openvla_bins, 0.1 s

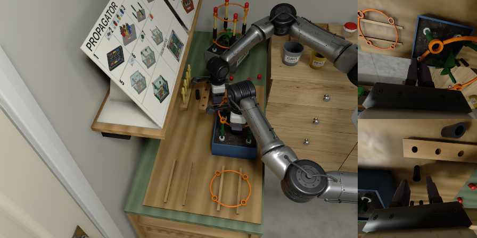R 172 -100 1364, 7 63 77, -7 -77 64, 38. L 214 24 1108, 7 63 77, 19 -77 61, 7. Base. Camera 1093, -7 -63 -77

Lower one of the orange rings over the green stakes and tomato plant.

128 128 128 128 128 128 103 128 130 130 128 129 128 0 128 128 128
